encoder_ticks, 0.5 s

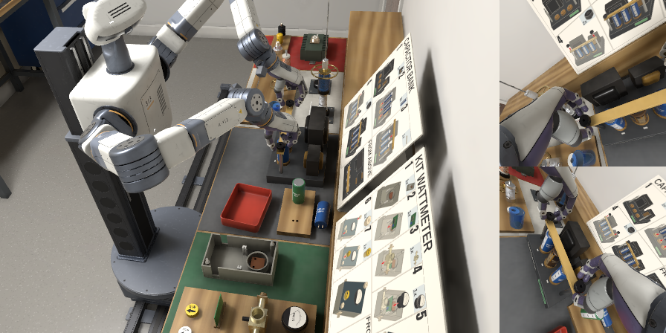R joints 126 41 -114 112 96 -49 33, 524 -83 145, 0 0 -100, 78 62 0, 30, tips 16 24 124, 23 70 125, 6 70 126, -10 40 66, -22 39 60. L joints 134 33 -121 116 83 -70 93, 524 119 145, 0 0 -100, -98 -21 0, 30, tips 16 -25 124, 23 -69 125, 6 -70 125, -10 -41 66, -22 -40 59. Torso joints 548. Base. Camera 673 -1025 986, -18 70 -69, 98 19 -7
3482,2513,747,3320,3136,1492,2426,30,16,24,124,23,70,125,6,70,126,-10,40,66,-22,39,60,3574,2419,674,3369,2995,1249,3107,30,16,-25,124,23,-69,125,6,-70,125,-10,-41,66,-22,-40,59,548,0,0,2048

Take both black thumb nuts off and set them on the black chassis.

3569,2336,686,3332,3023,1236,3158,30,15,25,124,24,70,125,6,70,126,-10,40,66,-21,39,60,3480,2581,751,3329,3150,1472,2370,30,15,-25,124,23,-70,125,6,-70,125,-10,-41,66,-21,-39,60,546,0,0,2048
